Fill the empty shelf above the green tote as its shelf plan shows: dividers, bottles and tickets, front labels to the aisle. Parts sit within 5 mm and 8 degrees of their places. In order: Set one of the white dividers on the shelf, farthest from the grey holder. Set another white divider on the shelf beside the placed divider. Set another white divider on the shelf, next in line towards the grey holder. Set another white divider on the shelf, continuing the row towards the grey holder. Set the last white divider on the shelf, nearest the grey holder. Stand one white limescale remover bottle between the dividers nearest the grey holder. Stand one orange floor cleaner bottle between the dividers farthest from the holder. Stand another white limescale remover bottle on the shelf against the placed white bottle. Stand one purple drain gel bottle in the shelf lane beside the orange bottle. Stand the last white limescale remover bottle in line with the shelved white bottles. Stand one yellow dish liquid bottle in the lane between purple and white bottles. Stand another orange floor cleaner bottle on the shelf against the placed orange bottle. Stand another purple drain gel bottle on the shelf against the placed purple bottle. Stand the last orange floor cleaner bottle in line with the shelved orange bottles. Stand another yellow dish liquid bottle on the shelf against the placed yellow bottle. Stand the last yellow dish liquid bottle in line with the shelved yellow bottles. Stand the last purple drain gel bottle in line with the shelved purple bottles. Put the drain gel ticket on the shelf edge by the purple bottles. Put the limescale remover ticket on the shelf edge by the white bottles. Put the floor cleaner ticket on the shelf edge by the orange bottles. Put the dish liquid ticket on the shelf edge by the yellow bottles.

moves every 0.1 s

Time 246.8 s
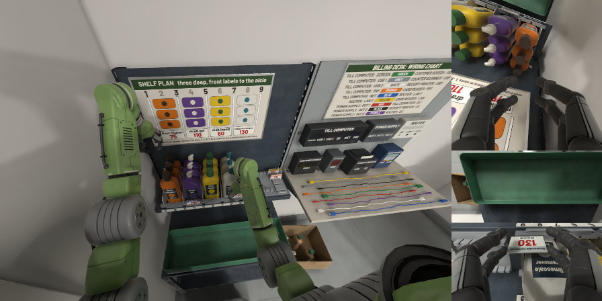C541 R518671358499599516401501487064t518460647i518540647m482542647r482458647e538639280 L421600372493593535407507463029t519523647i518477647m482477647r482523647e438589290

R465513497500503501500m500492499r500508499
R481512500
R493508501m500491499
R500504500r500509499
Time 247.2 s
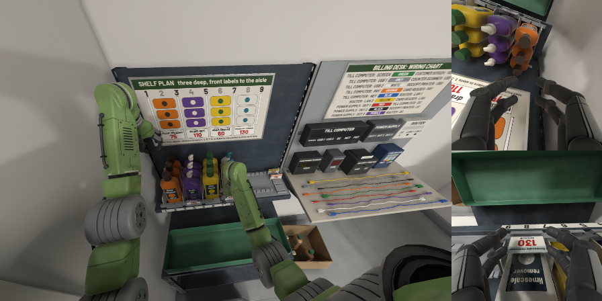C541 R508676358499599515401501489064t518460647i518540647m482542647r482458647e535640280 L421600372493593535407507463029t519523647i518477647m482477647r482523647e438589290

hold
Rm500490499
Rr500510499
Rm500489499
hold
Rr500511499
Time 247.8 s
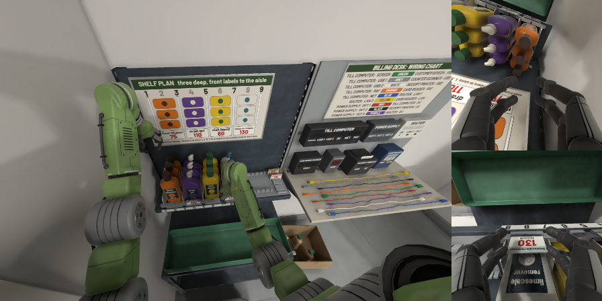C541 R508676358499599515401500489064t518460647i518540647m482542647r482458647e535640280 L421600372493593535407507463029t519523647i518477647m482477647r482523647e438589290

R500500499m500488499
hold
hold
R501499499m500487499r500512499
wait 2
Rr500513499
R501499499m500486498
Rr500513498
Rr500514498
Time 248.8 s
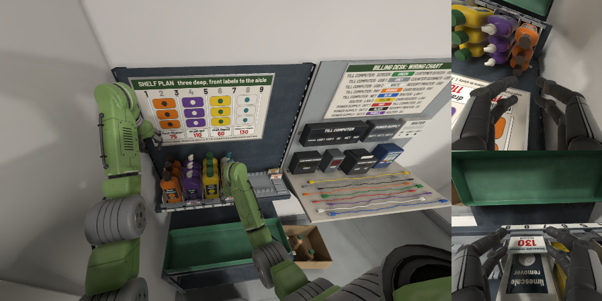C541 R508677358499599516401500489064t518460647i518540647m482541646r482458646e535640280 L421600372493593535407507463029t519523647i518477647m482477647r482523647e438589290

hold
R501500499m500486498
Rm500485498r500515498
R501501500
R501503502
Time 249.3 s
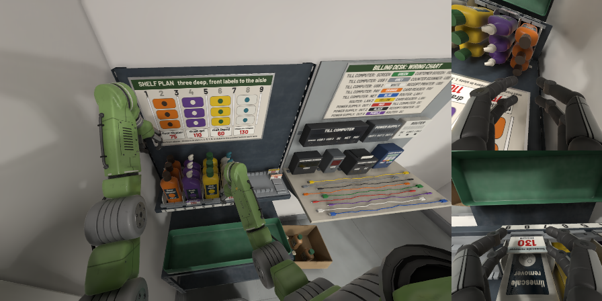C541 R508677358499599516401500489064t518460647i518540647m482541646r482458646e535640280 L421600372493593535407507463029t519523647i518477647m482477647r482523647e438589290

R500505503499499501500r500516498
R500505504m500484498
R500506503
R500507501r500517498
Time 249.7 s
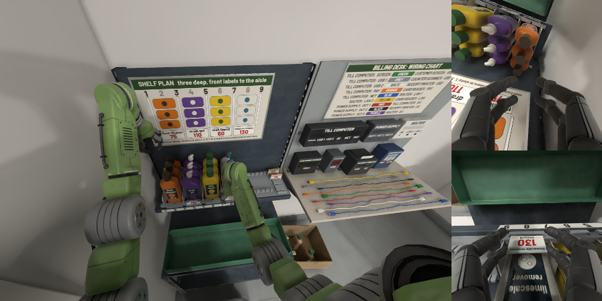C541 R508680360498599514401499488064t518460647i518540647m482541646r482458646e535640281 L421600372493593535407507463029t519523647i518477647m482477647r482523647e438589290

R501509498
R501509497
R501507498m500483498
Rr500518498
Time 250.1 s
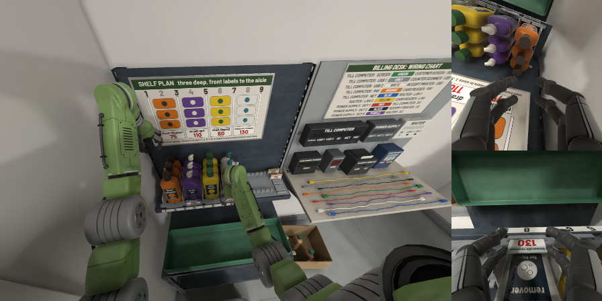C541 R508683360498599515401499488064t518460647i518540647m482541646r482458646e535641280 L421600372493593535407507463029t519523647i518477647m482477647r482523647e438589290

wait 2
Rm500482498r500518498
Rt500497500i500503500m500485499r500516498
Rt500491500i500509500m500491500r500509500
R501499498i500508500m500493500r500508500
Rm500494500r500507500
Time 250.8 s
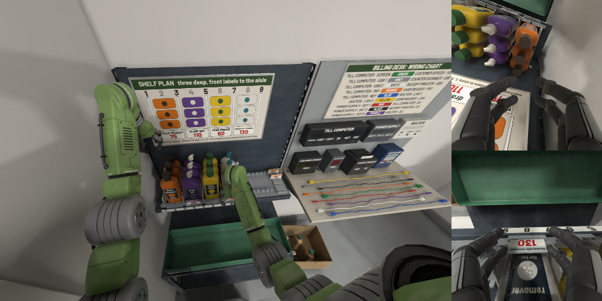C541 R508683360498599515401499488078t518453647i518546647m482542647r482458647e535641280 L421600372493593535407507463029t519523647i518477647m482477647r482523647e438589290

Rm500495500r500506500
Rm500496500r500504500
R500500498m500497500r500503500
Rm500498500r500502500
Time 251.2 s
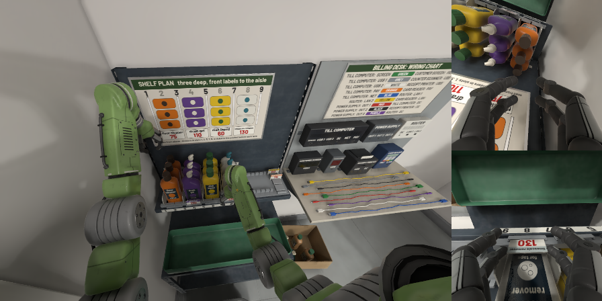C541 R508683360498599515401499488081t518452647i518548647m482543647r482458647e535641280 L421600372493593535407507463029t519523647i518477647m482477647r482523647e438589290

Rm500499500r500501500
Rm500500499r500499500
Rm500501500r500499500
Rm500502500r500498500
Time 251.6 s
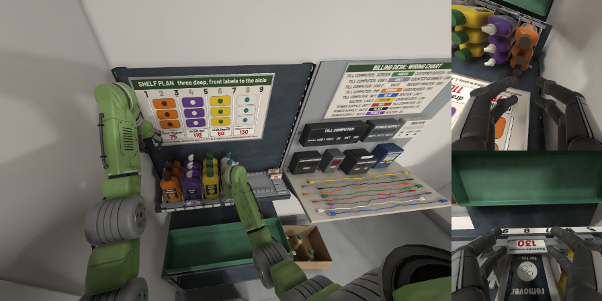C541 R508683359498599515401499488081t518452647i518548647m482543647r482457647e535642280 L421600372493593535407507463029t519523647i518477647m482477647r482523647e438589290

Rm500503500r500497500
Rm500504500r500496500
hold
hold
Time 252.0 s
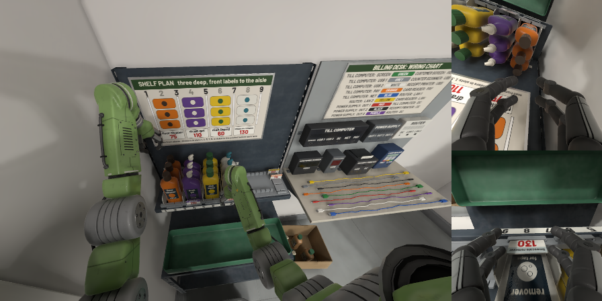C541 R508683359498599515401499488081t518451647i518548647m482547647r482453647e535642280 L421600372493593535407507463029t519523647i518477647m482477647r482523647e438589290

R502494490t500496500i500505500m500506500r500494500
R503489481
R506484478
R511482482
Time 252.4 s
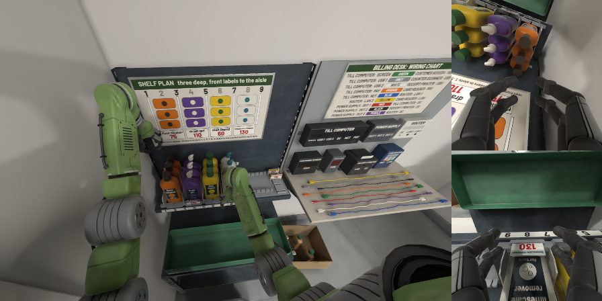C541 R509680354497599515401499488089t518448647i518552647m482552647r482448647e536643275 L421600372493593535407507463029t519523647i518477647m482477647r482523647e438589290

R523482495501500500500t500499500
R535485508501499500500
R547488520502499500500
R553490528502499500500
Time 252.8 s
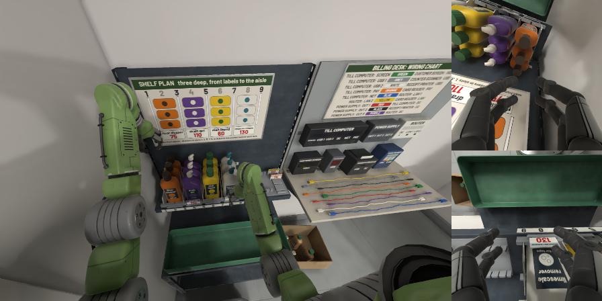C541 R520674355497599517401499487090t518447647i518553647m482553647r482447647e541642276 L421600373493593535407507463029t519523647i518477647m482477647r482523647e438589290

R555492533503499500500
R554493535503500500500
R553495536504501500500
R553496537504501499500
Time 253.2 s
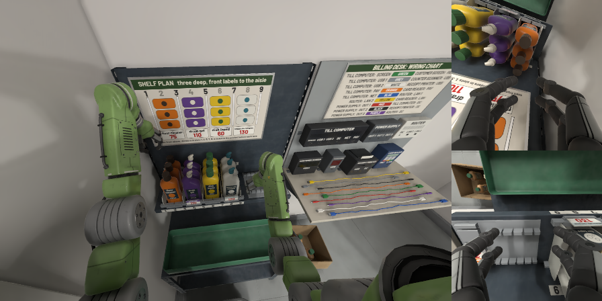C541 R545671371496598521401499487090t518447647i518553647m482553647r482447647e547638286 L421600372493593535407507463029t519523647i518477647m482477647r482523647e438589290

R552498537504501499500
R551499537504501500500
R550501537505501500500
R548503535505501500500
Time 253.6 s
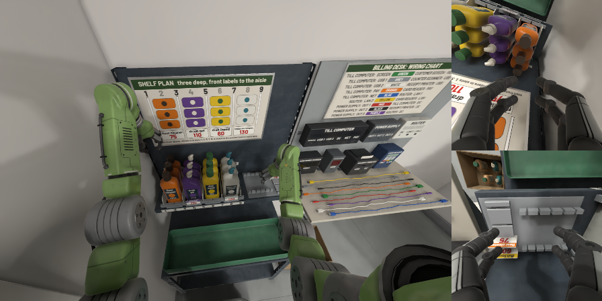C541 R567671387496597525401499487090t518447647i518553647m482553647r482447647e557631298 L421600372493593535407507463029t519523647i518477647m482477647r482523647e438589289

R538508528504502500500
R526512519
R513512509503501499500
R503508502
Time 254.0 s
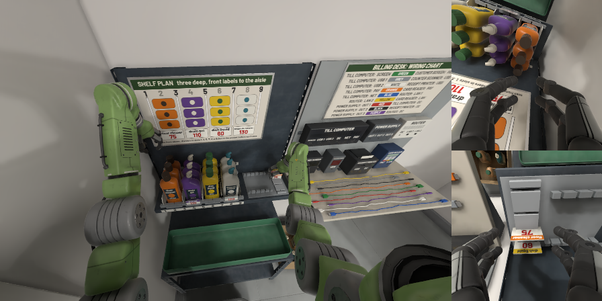C541 R579675396496596528401499489090t518447647i518553647m482553647r482447647e562625304 L421600372493593535407507463029t519523647i518477647m482477647r482523647e437589289

R498504499
R498501499
hold
hold
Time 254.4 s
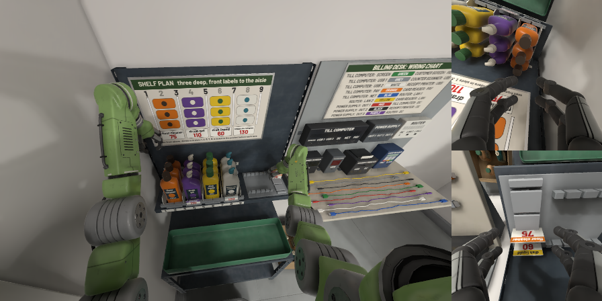C541 R579677397497596529401500489090t518447647i518553647m482553647r482447647e562626304 L421600372493593535407507463029t519523647i518477647m482477647r482523647e438589290

hold
hold
hold
R499498498
R498498498
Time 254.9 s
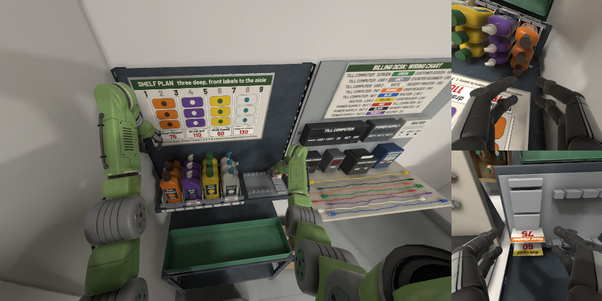C541 R579677397497596529401500489090t518447647i518553647m482553647r482447647e562626304 L421600372493593535407507463029t519523647i518477647m482477647r482523647e438589289

hold
hold
hold
R499508499
R499516498
